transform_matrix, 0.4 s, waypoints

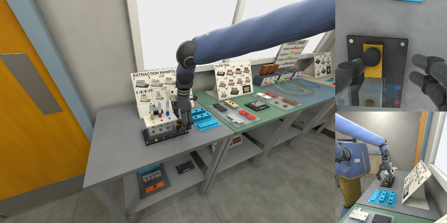R 625 -90 964, 0 0 -100, -93 -36 0, 69, tips 0 -51 177, 15 40 178, -15 41 178. Base. Head -1 34. Camera 144 -6 1376, 82 -2 -57, -2 -100 0
matrix: 0.356 -0.935 -0.005 0.625 -0.935 -0.356 0.003 -0.090 -0.005 0.003 -1.000 0.964; gripper: 0.069; thumb: 0.000 -0.051 0.177; index: 0.015 0.040 0.178; middle: -0.015 0.041 0.178
base: 0.000 0.000 0.000
head: -0.023 0.599

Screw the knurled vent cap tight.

matrix: 0.355 -0.935 -0.005 0.632 -0.935 -0.355 0.002 -0.097 -0.004 0.003 -1.000 0.963; gripper: 0.049; thumb: 0.000 -0.038 0.176; index: 0.015 0.041 0.177
head: -0.022 0.599
